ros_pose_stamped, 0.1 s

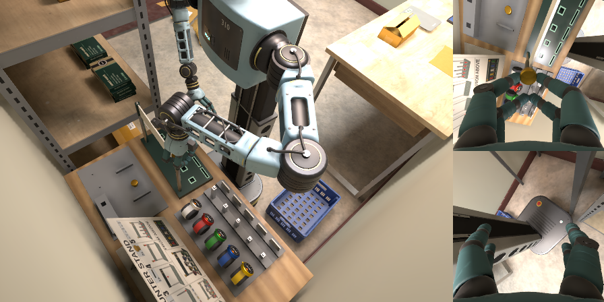R 63 -168 762, 6 61 -79, 63 -64 -45, 112, tips 19 -66 131, 19 66 131, -19 66 131, -19 -66 131. L 364 189 1132, 0 0 -100, -93 -37 0, 19, tips 18 17 130, 19 -18 131, -19 -6 127, -19 8 127. Base. Camera 555 580 1880, -36 -39 -85, -82 57 9
right_pose: {position: {x: 0.0631, y: -0.1677, z: 0.7623}, orientation: {x: -0.895, y: -0.306, z: -0.132, w: 0.295}}
right_gripper: {position: 0.1117}
right_thumb: {thumb_x: 0.0186, thumb_y: -0.0660, thumb_z: 0.1311}
right_index: {index_x: 0.0186, index_y: 0.0659, index_z: 0.1311}
right_middle: {middle_x: -0.0186, middle_y: 0.0659, middle_z: 0.1311}
right_ring: {ring_x: -0.0186, ring_y: -0.0659, ring_z: 0.1311}
left_pose: {position: {x: 0.3645, y: 0.1891, z: 1.1321}, orientation: {x: 0.829, y: -0.560, z: -0.001, w: 0.001}}
left_gripper: {position: 0.0194}
left_thumb: {thumb_x: 0.0185, thumb_y: 0.0174, thumb_z: 0.1301}
left_index: {index_x: 0.0186, index_y: -0.0182, index_z: 0.1308}
left_middle: {middle_x: -0.0186, middle_y: -0.0065, middle_z: 0.1267}
left_ring: {ring_x: -0.0186, ring_y: 0.0084, ring_z: 0.1271}
base: {forward: 0.0000, left: 0.0000, turn_left: 0.000}

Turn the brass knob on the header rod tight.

right_pose: {position: {x: 0.0632, y: -0.1676, z: 0.7623}, orientation: {x: -0.896, y: -0.306, z: -0.132, w: 0.295}}
right_thumb: {thumb_x: 0.0186, thumb_y: -0.0658, thumb_z: 0.1312}
right_index: {index_x: 0.0186, index_y: 0.0657, index_z: 0.1312}
right_middle: {middle_x: -0.0186, middle_y: 0.0657, middle_z: 0.1312}
right_ring: {ring_x: -0.0186, ring_y: -0.0657, ring_z: 0.1312}
left_pose: {position: {x: 0.3762, y: 0.1897, z: 1.1326}, orientation: {x: 0.604, y: -0.797, z: -0.001, w: 0.001}}
left_gripper: {position: 0.0044}
left_thumb: {thumb_x: 0.0185, thumb_y: 0.0058, thumb_z: 0.1264}
left_index: {index_x: 0.0186, index_y: 0.0014, index_z: 0.1230}
left_middle: {middle_x: -0.0186, middle_y: 0.0012, middle_z: 0.1235}
left_ring: {ring_x: -0.0186, ring_y: 0.0005, ring_z: 0.1240}
